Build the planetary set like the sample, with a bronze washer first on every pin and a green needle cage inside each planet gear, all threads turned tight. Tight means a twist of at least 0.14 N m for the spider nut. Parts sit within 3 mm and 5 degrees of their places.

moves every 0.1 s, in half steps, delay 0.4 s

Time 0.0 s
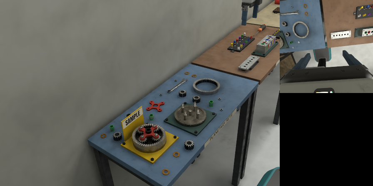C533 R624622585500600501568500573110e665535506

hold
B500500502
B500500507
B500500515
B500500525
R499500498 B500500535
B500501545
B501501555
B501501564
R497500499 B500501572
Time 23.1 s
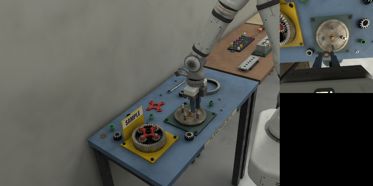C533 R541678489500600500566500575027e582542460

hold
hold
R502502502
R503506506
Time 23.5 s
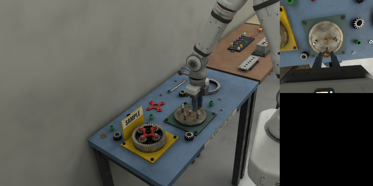C533 R543682494501600500569500573027e581543464

R503520504
R500532502
R500532500
R500524500
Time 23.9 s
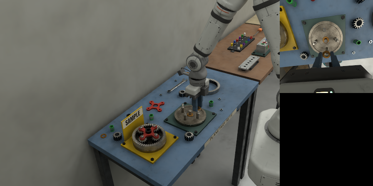C533 R543682494501600500569500573027e581543464

R502524500
R502532500
R500532500
R500526500
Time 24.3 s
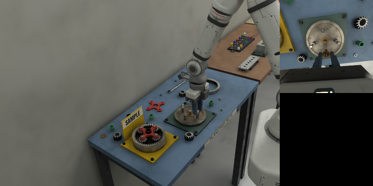C533 R543687494501600500569500573027e577546468

R500514500
hold
hold
hold
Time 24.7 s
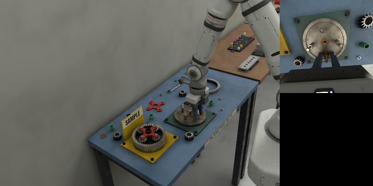C533 R543694494501600500569500573027e573549471

R500500500500500500510
R500500500500500500507
hold
hold
R500486500
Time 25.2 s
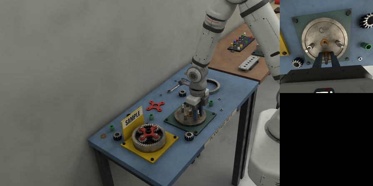C533 R543695494501600500569500573028e572550472

R500462500
R500434502
R501416506
R504426526500502500500
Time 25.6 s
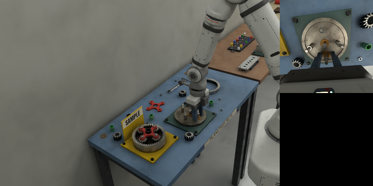C533 R543694495501600500569500573034e572550472

R507456556
R511490589500504500506
R513510615500506500500
R515516627500508500500
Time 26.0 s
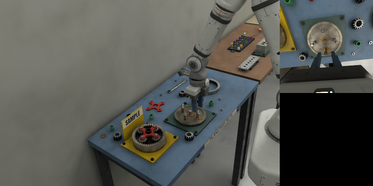C533 R543681495500600500569500573034e580544466

R516518631500506500500
R516518631500506500500
R516518631502506500500
R518518631502506500500
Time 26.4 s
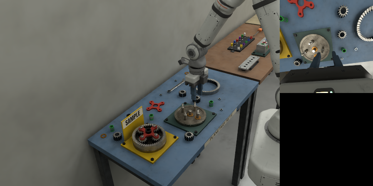C533 R546679518500600500572500570040e584546476

R518518629502506500500
R516518631502508500500
R516518631502508500500
R516518631500506500500
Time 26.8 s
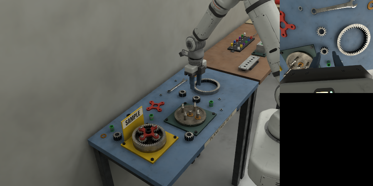C533 R550682542500600499574500567040e583553488

R516518629500506500500
R515520625502506500500
R513522615502506500500
R511526587
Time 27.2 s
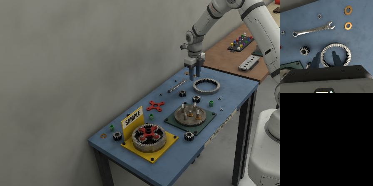C533 R553686569500600499577500563040e584565503

R505534552502502502500
R501530520
R499516504
hold
